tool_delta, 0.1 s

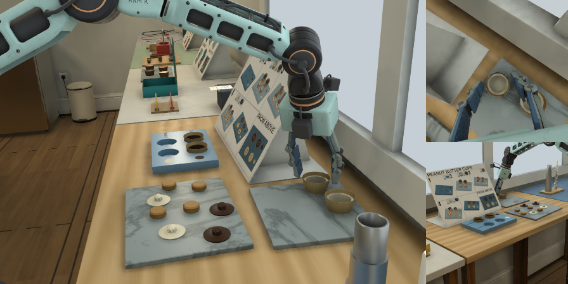R 196 382 804, 19 93 31, 86 -1 -51, 69. Camera 436, -2 36 93, 100 5 0

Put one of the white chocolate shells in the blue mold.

R500500500500500500485
